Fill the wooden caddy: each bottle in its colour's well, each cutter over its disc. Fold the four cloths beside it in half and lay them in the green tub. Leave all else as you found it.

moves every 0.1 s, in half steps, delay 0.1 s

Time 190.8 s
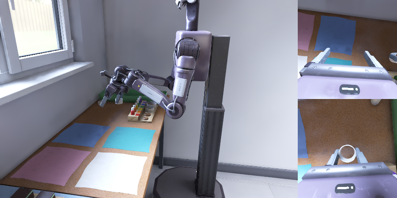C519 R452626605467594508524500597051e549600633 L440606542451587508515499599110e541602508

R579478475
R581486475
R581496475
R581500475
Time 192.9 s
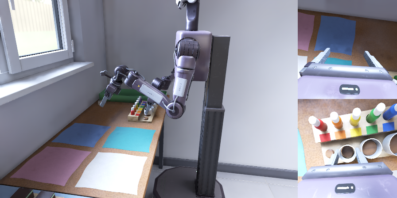C519 R502640590467594508524500597051e564591664 L440606543451587508515499599110e541602508

R500508500
R502508500
R502508498
R502508498
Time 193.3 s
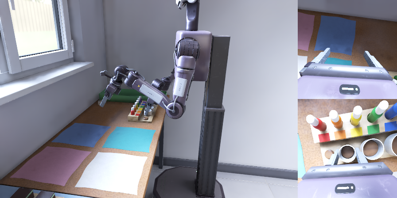C519 R502642590467594508524500597051e564591664 L440606543451587508515499599110e541602508

R502508500
R502508500
R502508500
R502500500
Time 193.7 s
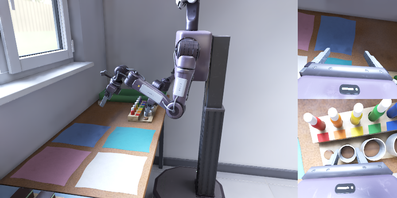C519 R502644590467594508524500597051e564591664 L440606543451587508515499599110e541602508

hold
hold
hold
hold
hold
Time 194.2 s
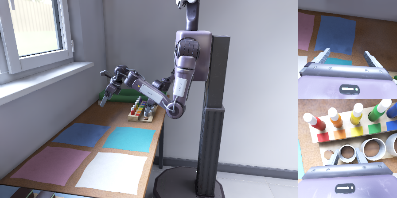C519 R502644590467594508524500597051e564591664 L440606543451587508515499599110e541602508

R502500500500500500507
hold
hold
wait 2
R502498498
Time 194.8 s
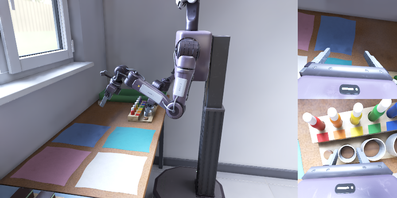C519 R502644590467594508524500597058e564591664 L440606543451587508515499599110e541602508

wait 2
R502470498
R502446498
R502460500
R502486500
